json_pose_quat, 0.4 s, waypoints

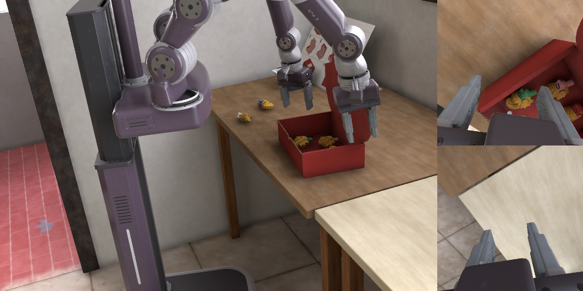R 486 -342 221, 13 -1 -99, 99 -7 13, 45. L 435 146 120, 9 4 -99, 74 -67 5, 76. Base. Camera 122 -1425 754, 2 90 -43, 99 -8 -11
{"right": {"position": [0.486, -0.342, 0.221], "rotation": [0.047, 0.731, 0.679, 0.047], "gripper": 0.045}, "left": {"position": [0.435, 0.146, 0.120], "rotation": [0.002, 0.913, 0.405, 0.050], "gripper": 0.076}, "base": [0.000, 0.000, 0.000]}

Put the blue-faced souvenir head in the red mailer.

{"right": {"rotation": [0.048, 0.731, 0.679, 0.047]}, "left": {"position": [0.395, 0.254, 0.116], "rotation": [0.010, 0.803, 0.595, 0.036]}}
